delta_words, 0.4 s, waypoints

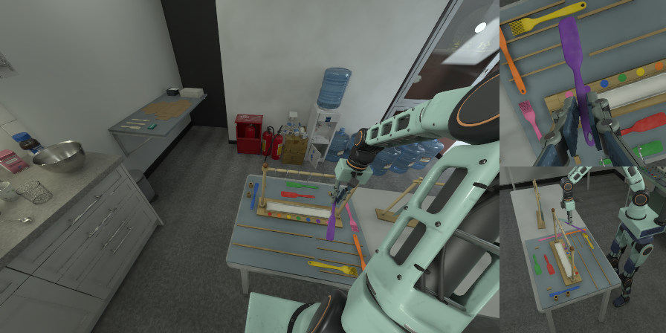R 359 562 418, -3 100 -4, -97 -2 22, 13. Base. Camera 1598, 0 67 74, 100 0 0

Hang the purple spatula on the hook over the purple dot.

R right 2 down 1 away 15 ccw 3 tipright 2 close 3 B500500500
